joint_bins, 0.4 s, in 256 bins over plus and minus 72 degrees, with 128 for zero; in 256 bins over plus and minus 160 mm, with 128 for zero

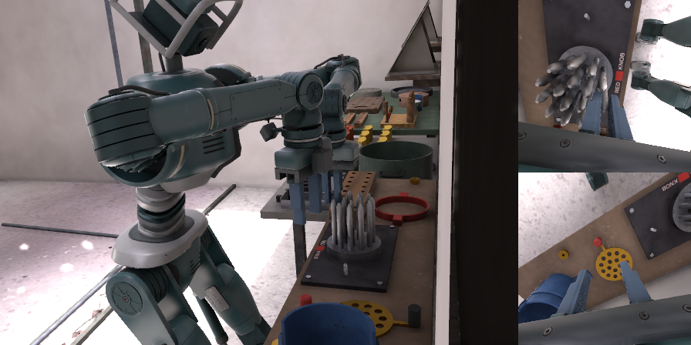R joints 121 59 -108 121 -73 89 -102, 374 -232 200, 1 0 -100, 30 95 0, 44. L joints 97 18 -94 109 -84 86 -8, 369 8 133, 0 0 -100, -99 14 0, 11. Torso joints 407. Base. Camera 585 -1039 540, -33 90 -30, 94 32 -8

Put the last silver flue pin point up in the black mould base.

128 128 128 128 128 128 128 101 128 128 126 128 128 126 128 60 128 128 128 128
